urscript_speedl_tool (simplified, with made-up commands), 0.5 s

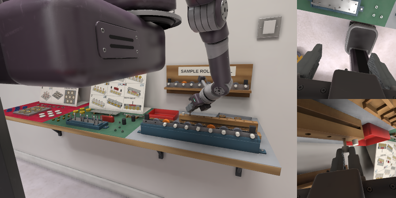R 194 244 774, -34 61 71, -90 0 -43, 12. L -305 15 715, 0 100 0, 91 0 -41, 94. Base. Camera 326, -1 24 97, 100 4 0

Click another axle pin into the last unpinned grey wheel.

right: speedl(in_tool([-0.048, 0.063, -0.061, 0.11, 0.05, 0.61]), a=5)
right: rq_move(254)
left: speedl(in_tool([0.000, 0.000, 0.000, 0.00, 0.00, 0.00]), a=5)
left: rq_move(0)
set_base([0.000, 0.000, 0.000])
